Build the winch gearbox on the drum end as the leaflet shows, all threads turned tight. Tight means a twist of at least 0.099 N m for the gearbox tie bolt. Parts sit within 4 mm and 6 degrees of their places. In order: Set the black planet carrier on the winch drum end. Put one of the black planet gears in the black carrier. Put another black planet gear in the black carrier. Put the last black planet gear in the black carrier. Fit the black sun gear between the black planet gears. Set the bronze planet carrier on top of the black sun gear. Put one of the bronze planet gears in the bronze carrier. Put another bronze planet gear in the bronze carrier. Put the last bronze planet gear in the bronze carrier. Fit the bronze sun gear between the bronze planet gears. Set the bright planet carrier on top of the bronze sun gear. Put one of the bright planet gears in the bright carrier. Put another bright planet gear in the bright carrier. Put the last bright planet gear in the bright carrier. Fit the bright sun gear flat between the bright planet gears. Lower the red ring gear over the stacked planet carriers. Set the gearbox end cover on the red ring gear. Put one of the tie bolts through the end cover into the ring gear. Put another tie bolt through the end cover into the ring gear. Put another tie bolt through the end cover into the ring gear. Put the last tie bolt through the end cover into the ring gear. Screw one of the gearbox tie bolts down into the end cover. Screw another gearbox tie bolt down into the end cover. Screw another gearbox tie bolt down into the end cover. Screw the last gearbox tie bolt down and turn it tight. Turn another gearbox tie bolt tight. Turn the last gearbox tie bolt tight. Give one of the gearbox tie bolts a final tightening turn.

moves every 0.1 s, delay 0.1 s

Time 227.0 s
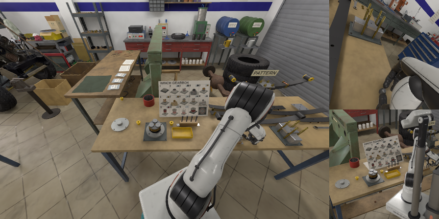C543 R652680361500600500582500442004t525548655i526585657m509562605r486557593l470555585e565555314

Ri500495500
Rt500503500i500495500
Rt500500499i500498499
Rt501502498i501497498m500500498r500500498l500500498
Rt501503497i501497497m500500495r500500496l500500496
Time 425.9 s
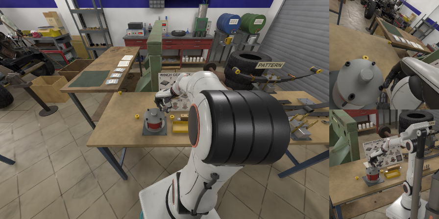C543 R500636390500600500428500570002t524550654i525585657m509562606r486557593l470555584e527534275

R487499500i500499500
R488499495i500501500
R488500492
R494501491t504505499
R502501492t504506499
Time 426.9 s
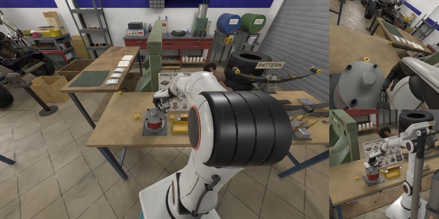C543 R498637390500600500428500570001t525551654i526583656m509562606r486557594l470555584e527534274

hold
R500489499
R499479498t500498500i500502500
R491475490
R481479479
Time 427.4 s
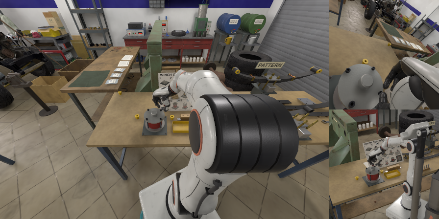C543 R497631389500600500429500570002t525549654i526584656m509562606r486557594l470555584e527533272

R473485471
R469491467
R468498467
R472504471
R482512481
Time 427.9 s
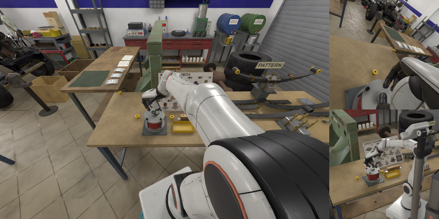C543 R482626373501600501429500570004t525548654i526585656m509562606r486557594l470555584e530535257

R492517491
R498512498
R500504499
hold
hold
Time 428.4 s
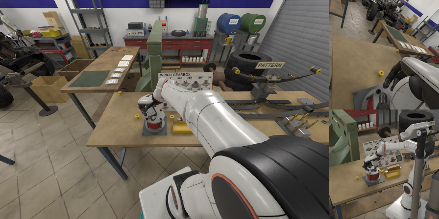C543 R478631369500600500429500570004t525548654i526585656m509562606r486557594l470555584e531535255

hold
hold
R500500501
hold
hold
R501500500
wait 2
R497504498
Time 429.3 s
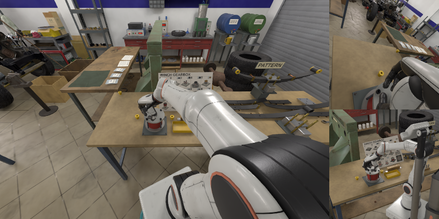C543 R478632369500600500428500570004t525548654i526585656m509562606r486557594l470555584e531535255

R495509495t500501500i500498500
R496512496t500503499i500498499m500500499
R499512498t500501500i500499500m499500500
R497507496t500502499i500499499m500500499
R495502493t500504499i500497499m500500496r500501496l501501497
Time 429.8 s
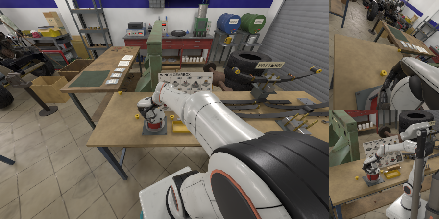C543 R476636368500600500428500570001t525550654i526584656m509562605r486557594l470555584e531535256

R498499494t500506498i500495498m500500495r500500496l501501496
R503500496m500500495r500500496
R507499499t499496502i499503502m500500503r500500503l500500502
R511499503m500500503r500500503
R514500507m500500503r500500503
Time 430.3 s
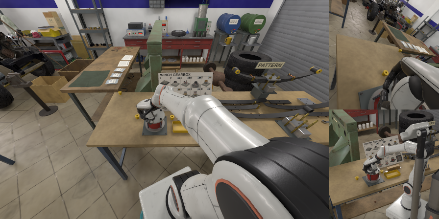C543 R476637366500600500428500570000t525554653i526582655m509562601r486557590l470556581e532535254

R513502509i500499501m500500502r500500502l500499502
R503502509
R493500509i501496499
R488500505
R488500499
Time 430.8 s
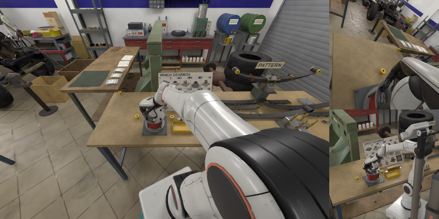C543 R478637370500600500428500570002t524549655i525584657m509561605r486557594l469555585e530535258

R489500494t501501499
R490500491
R498500490t505507498
R507500490t504508498
R512500495
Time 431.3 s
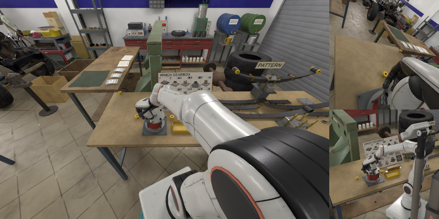C543 R474637367500600500428500570003t524548655i526583657m509562605r486557594l470555585e532535257

R513499501t500501500
R512499506t499498501
R512501508i500497499
R504502510t499498500i500495498
R493501510i500495498
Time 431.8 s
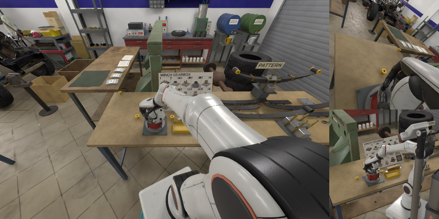C543 R479637368500600500428500570002t525550655i525587658m509562605r486557594l470555585e531535255

R487500505
R488499499
R489499493i500501500
R490500491t504504499
R498501489t505507498
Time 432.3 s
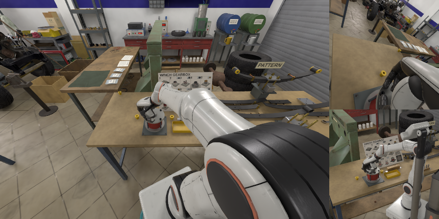C543 R475637370501600500428500570005t521545656i526582656m509562605r486557594l470555585e531535258

R507500490t504508498
R513499495t502505499
R513499502t499500500
R512500506i500499500
R511501508t499498501
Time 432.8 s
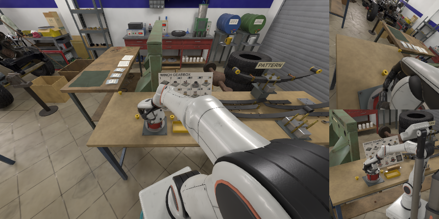C543 R477636366500600501428499570001t526552654i525586657m509562605r486557594l470555585e532535254

R503501509i500495499
R493500509t500499500i500495499
R488500505
R488500499i500500499
R489500494i500501500
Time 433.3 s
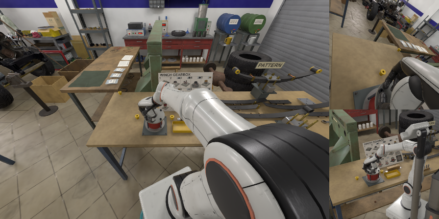C543 R477637370501600500428501570002t524549655i525583657m509562605r486557594l470555585e530535259

R490500491t503504499
R497501490t504507499
R507500490t503508498
R513499495
R513499501t500501500
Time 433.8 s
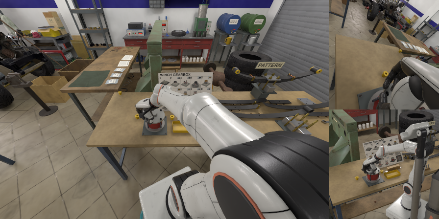C543 R475637366500600500428500570000t525551655i526583657m509562605r486557594l470555585e532535255

R512500506t499498501
R512501508i500497499
R503501509i500495498
R493501510t500499500i501495498
R487500505i500497499
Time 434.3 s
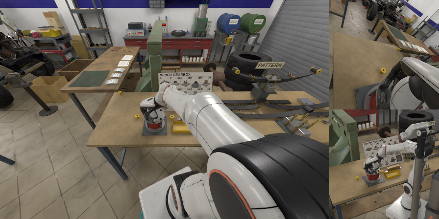C543 R479637369500600500429500570001t524550655i525585657m509562605r486557594l470555585e531535256

R488499499i500500501
R489499494
R490500491i500501500
R497501489t505507498
R507501490t504508497
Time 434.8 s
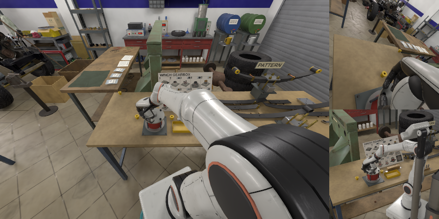C543 R474637368500600500428500570007t522544656i526583657m509562605r486557594l470555585e531535258

R513500495t502506498
R513499501t499500500
R512499506t499498501
R511501508i500497499
R503501509i500495498
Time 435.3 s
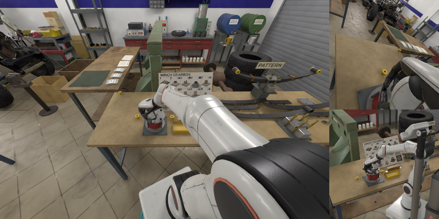C543 R478636367500600501428500570002t525551654i525588658m509562605r486557594l470555585e532535254

R493500509i500495499
R488500505
R488500499i500499500
R488499494i500501500
R490500491
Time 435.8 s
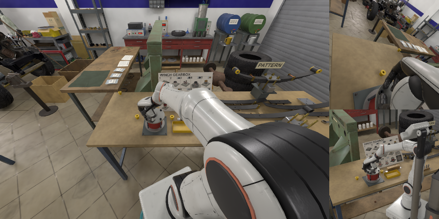C543 R476637370501600500428500570004t522546656i525583657m509562605r486557594l470555585e530535259

R498501490t504507498
R507500490t503508497
R513499495
R513499501t499500500
R512500506t499498501
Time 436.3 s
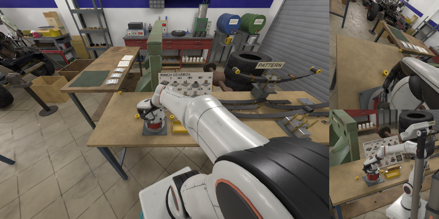C543 R476637366500600501428500570000t526552654i525584657m509562605r486557594l470555585e532536254

R512501507i500496499
R509501505
Ri501494498
hold
hold
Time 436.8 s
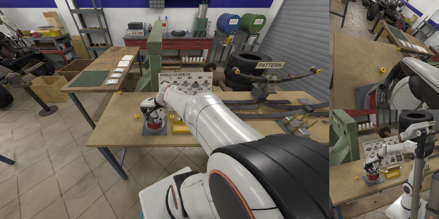C543 R480637368500600500428500570002t525550655i525585657m509562605r486557594l470555585e531535255

R495500504i500496498
R489500507
R487500504
R488499499i500501501
R488499494i500502501
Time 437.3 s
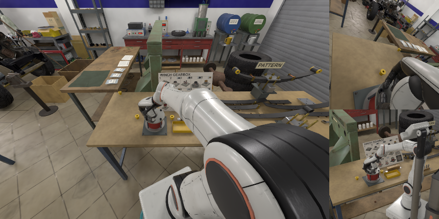C543 R477637370501600500428501570001t524549655i526582656m509562605r486557594l470555585e530535259

R490500492
R498501490t504507498
R508500490t503507498
R513499495t502505498
R513499501t499500500
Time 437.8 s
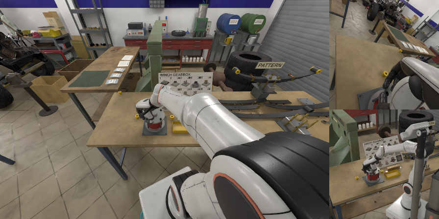C543 R475637366500600500428500570001t525550654i526583657m509562605r486557594l470555585e532535255

R513500506
R511501508t499498501
R503501510i500494498
R493500510i500494498
R487500505i500497499
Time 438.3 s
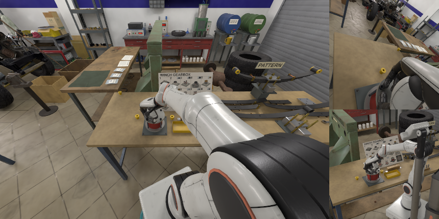C543 R479637369500600500429500570001t524550655i526584657m509562605r486557594l470555585e530535256

R487500498i500501500
R489500493
R490500491
R498500490t504506498
R508500491t503507497
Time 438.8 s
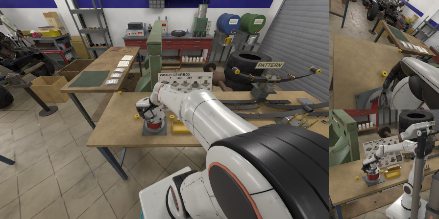C543 R473637368500600500428500570006t523545656i526584656m509562605r486557594l470555585e531535258

R513500495
R513500501t500501500
R513500506t499499501
R511500507i500496499
R502501509i500494499
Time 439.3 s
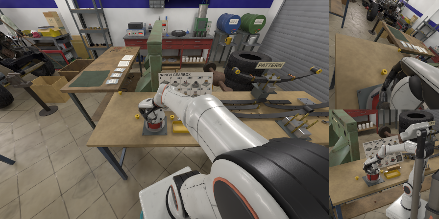C543 R479637367500600501428500570002t525551654i525588658m509562605r486557594l470555585e531535254

R492501510t500499500i501494498
R488500505i500498499
R488499499
R488499494i500501501
R490500491t503504499
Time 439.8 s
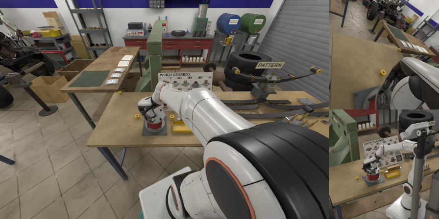C543 R476637370501600500428500570004t522547655i526582656m509562605r486557594l470555585e530535259

R498500489i500501500
R507500490t503508498
R513500495
R513500501t500501500
R513500506t499498500
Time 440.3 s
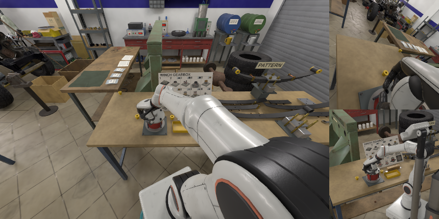C543 R476637366500600501428500570000t525552654i526585657m509562605r486557594l470555585e532536254

R511500508t499498501i500496499
R502501509i500495498
R493501509i501495498
R488500505i500498499
R488499499i500500501
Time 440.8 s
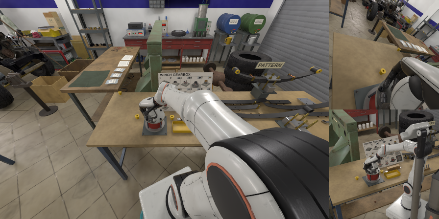C543 R478637370500600500428500570001t524550655i526583656m509562605r486557594l470555585e530535258

R488499494
R490500491t503503498
R498501490t504506498
R507501490t503507497
R513499495
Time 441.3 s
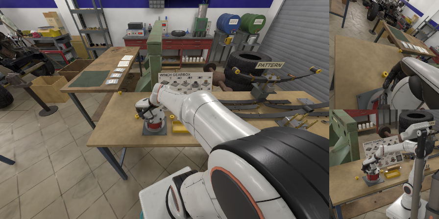C543 R474637367500600500428500570003t524548655i526583657m509562605r486557594l470555585e532535257

R514499501t500501500
R513500506t499499501i500498499
R511501508i500496498
R503501509i500495497
R493501509t500499500i501495497
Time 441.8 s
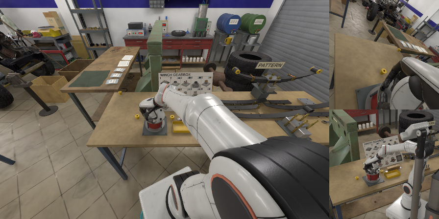C543 R479637368500600500429500570002t525551654i525586658m509562605r486557594l470555585e531535255

R487500505i500498499
R487499499i500500501
R489499494
R491500492t503505499
R498501490
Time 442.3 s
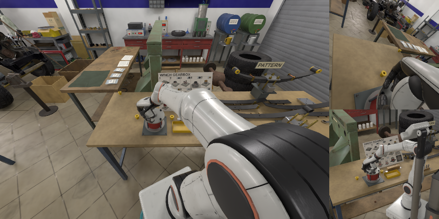C543 R474637369501600500428500570006t522545656i526583657m509562605r486557594l470555585e531535258

R507500490t503507498
R513499495t501505499
R514499501t499500500
R513500506
R510501508t499498500i500496498
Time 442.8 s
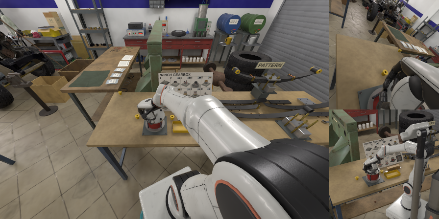C543 R478636366500600501428499570001t525552654i525587658m509562605r486557594l470555585e532536254

R502502509i500495498
R493501509i500495498
R488500505i500498499
R488499499i500501500
R488499494
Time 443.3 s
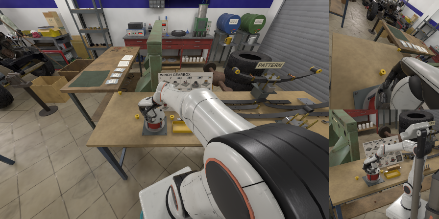C543 R477637370501600500428501570002t523548655i526582656m509562605r486557594l470555585e530535259

R490500491t503504499
R498501490t504506498
R507501490t504507498
R513499495t502505499
R514499501t500501500
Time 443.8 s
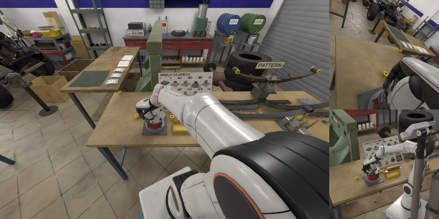C543 R474637367500600500428500570002t525549655i526584656m509562605r486557594l470555585e532535255

R513500506t499499500
R512501507i500496499
R508501504i500495499
Rt499499500i500494498
R501500499i501495498
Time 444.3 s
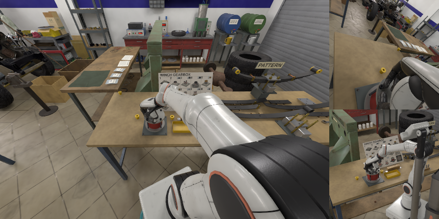C543 R480637368500600500428500570001t525551654i525586657m509562605r486557594l470555585e531535255

hold
R500500500
R494500504
R489501507i500497499
R487501504
R488499499i499501501
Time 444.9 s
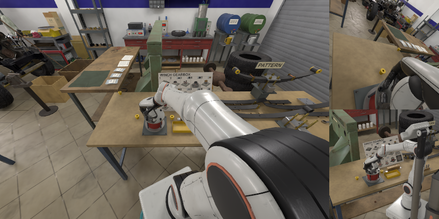C543 R478637370500600500429500570000t524550654i526581656m509562605r486557594l470555585e530535258

R489499494i499502501
R490499492t503504499i500502501
R498500490t504506499
R507500490t504507498i500501500
R513500495
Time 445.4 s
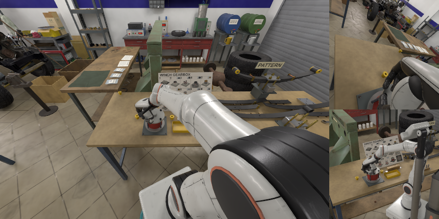C543 R474637367501600500428500570003t524548655i526583657m509562605r486557594l470555585e532535257

R514500501t499500500
R513500506
R511501508
R502501509t500499500i500495498
R493501510i500495498
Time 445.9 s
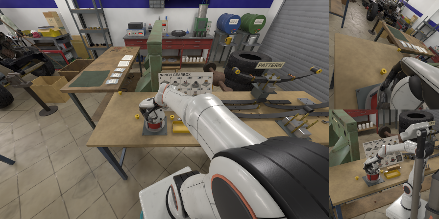C543 R479637368500600500429500570002t524550654i525587657m509562605r486557594l470555585e531535255

R488500505i500498499
R488499499i500500501
R488499494i500501501
R489500491t503504499
R496501491t504507499
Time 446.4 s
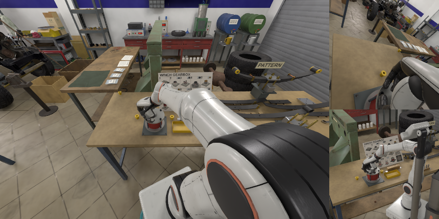C543 R474637370501600500428500570006t521545656i526583657m509562605r486557594l470555585e531535258

R503501493t504508498
R508500499t502506498
R510500504t500501500
R507500505t499498500
Rt498498500
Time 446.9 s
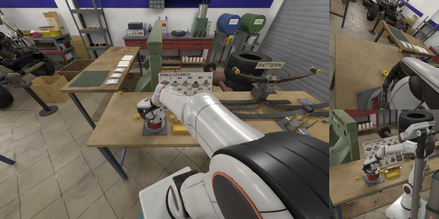C543 R476637368500600500428500570000t526552654i526584657m509562605r486557594l470555585e531535256

R500500500
hold
R500497500
R500487500
R501478499500501500500t500498500i500502499
